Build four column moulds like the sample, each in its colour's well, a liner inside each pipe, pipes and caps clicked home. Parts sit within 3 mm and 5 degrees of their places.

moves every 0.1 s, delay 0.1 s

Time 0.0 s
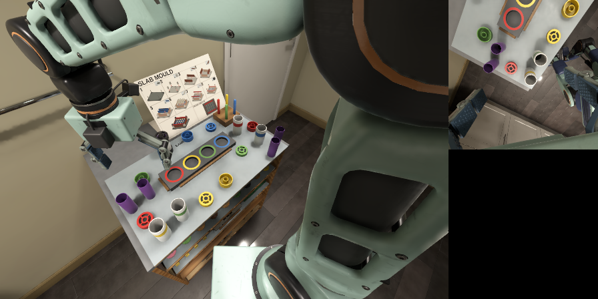C550 R446591314500600500600500499138e521499274

hold
B500499502
B501496508
B502491516
B503486524
B504481531
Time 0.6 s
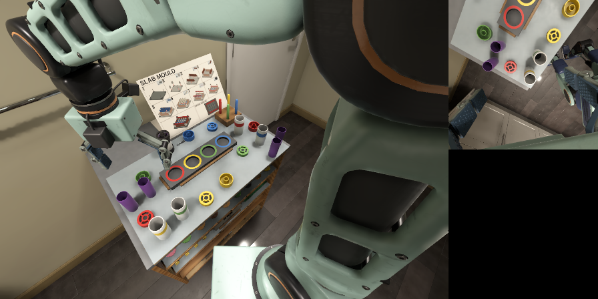C550 R446591314500600500600500499138e521499274

B506478538
B507475544
B507471550
B508469554
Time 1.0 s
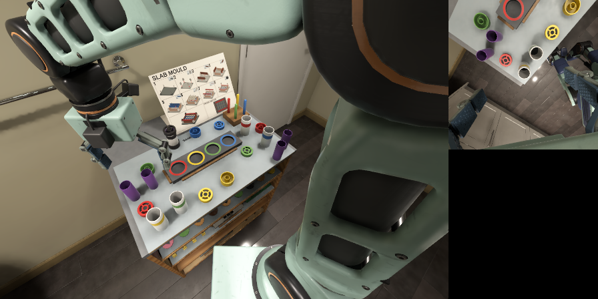C550 R446591314500600500600500499138e521499274

B509467558
B509465561
B509464563
B510463565
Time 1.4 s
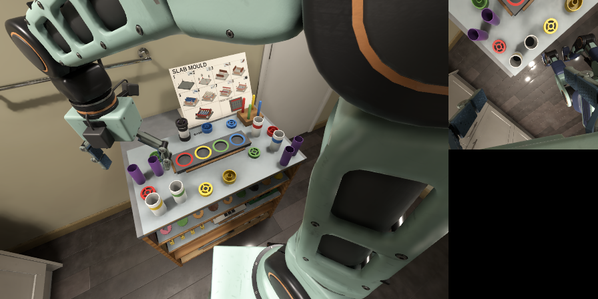C550 R446591314500600500600500499138e521499274

B510463564
B510463564
B510464563
B509467559
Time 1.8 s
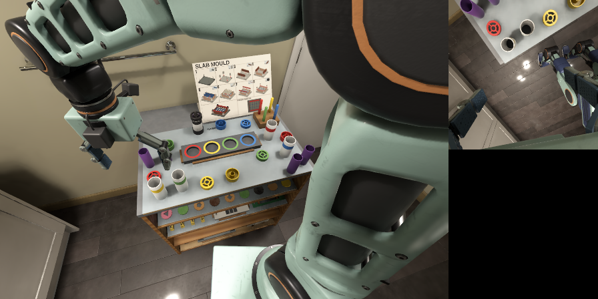C550 R446591314500600500600500499138e521499274

B509468556
B507472550
B506475545
B505478539
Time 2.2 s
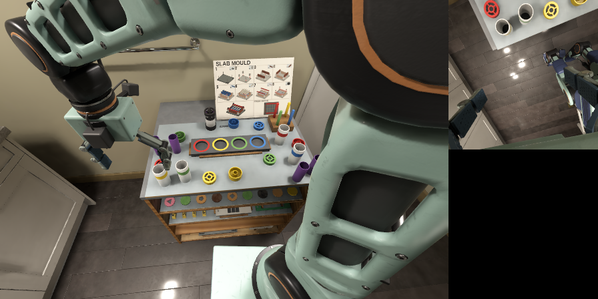C550 R446591314500600500600500499138e522499274

B505481533
B504485525
B502490517
B501494510
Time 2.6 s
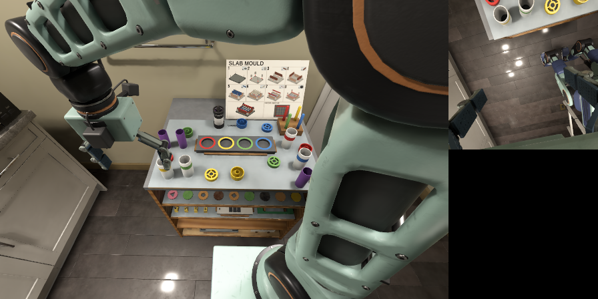C550 R446591314500600500600500499138e521499274

hold
hold
hold
hold
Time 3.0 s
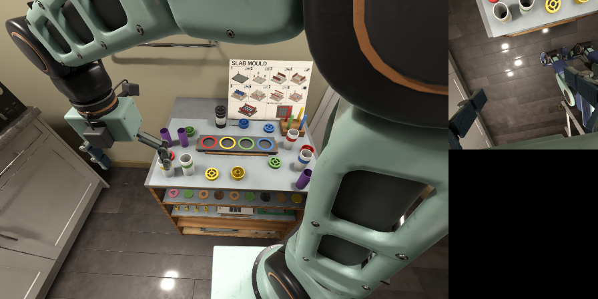C550 R446591314500600500600500499138e521499274

hold
R509507505
R519514511500500500492
R527519516
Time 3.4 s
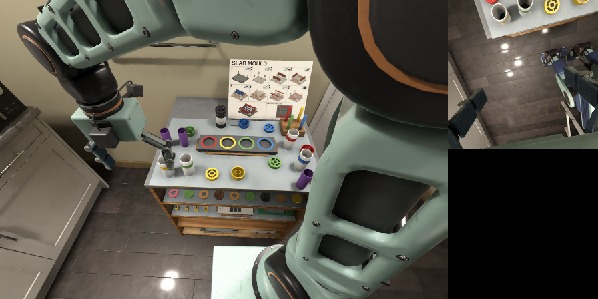C550 R449593316500600500600500499138e522498274

R533523519500500500479
R537526521
R540528523500500500483
R541529524
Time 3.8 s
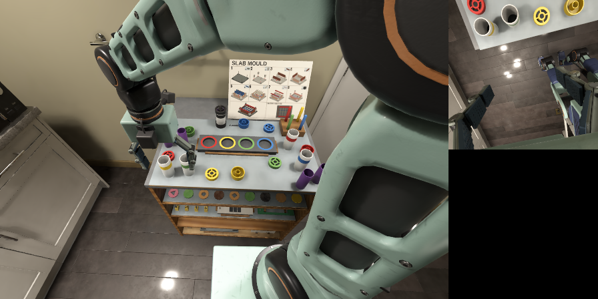C550 R463603325499600500600501499115e525498273

R541529524500500500479
R541529523
R541529523500500499479
R540529523
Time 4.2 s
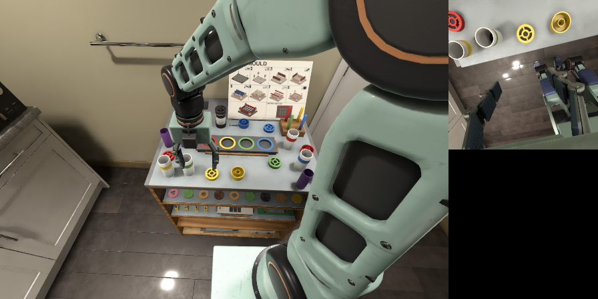C550 R481616335499600499600501500088e526498276

R541529524501500499491
R541530523
R539530523500499500500
R535530521
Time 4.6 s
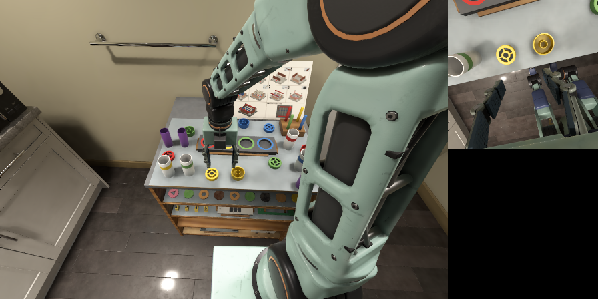C550 R499629345500600499600500500075e528501286

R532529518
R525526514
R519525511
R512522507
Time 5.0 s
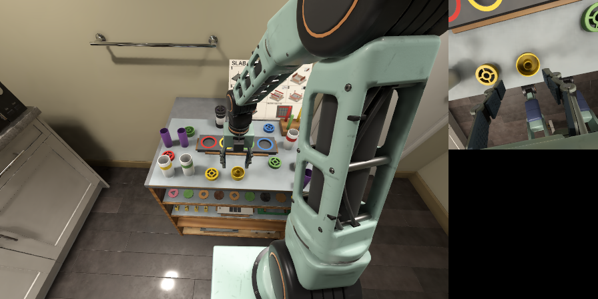C550 R511641353499600498600501500075e530505298

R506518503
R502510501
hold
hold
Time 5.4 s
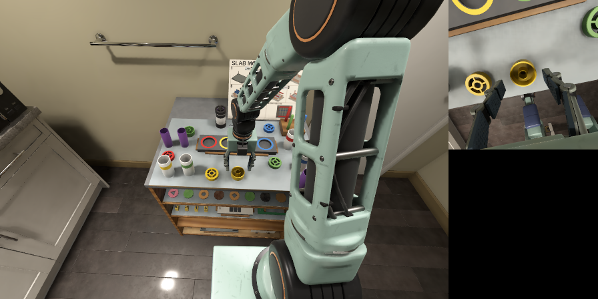C550 R514648355499600499600501500075e530508304

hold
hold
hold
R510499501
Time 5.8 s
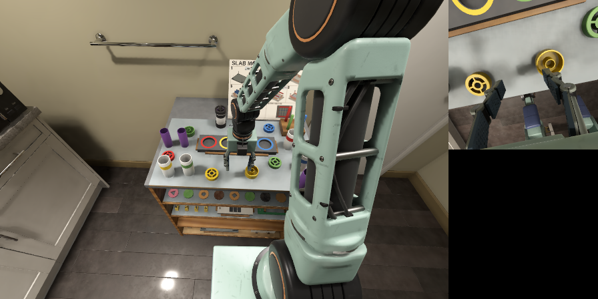C550 R514648355500600499600500500075e530508304

R521498503
R527499504
R526500504
R522502503
